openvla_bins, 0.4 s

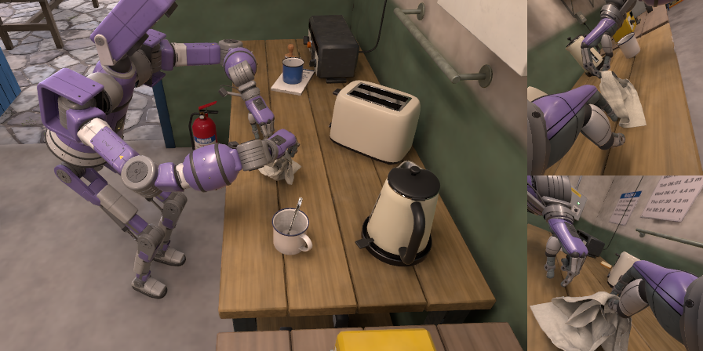R 62 -72 1186, 21 36 91, 60 -78 17, 0, tips 17 43 122, 21 59 125, 4 57 124, -12 53 122. L -9 -126 1313, 5 78 63, -62 -47 63, 15, tips 15 -26 124, 15 -68 126, 6 -44 75, -10 -40 66. Camera 1691, -2 -75 -66

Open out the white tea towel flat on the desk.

128 128 128 128 128 128 0 128 128 128 128 128 128 128 128 128 128 128 128 119 155 118 127 106 109 46 128 128 128 129 128 128 128 128 128 128 128 128
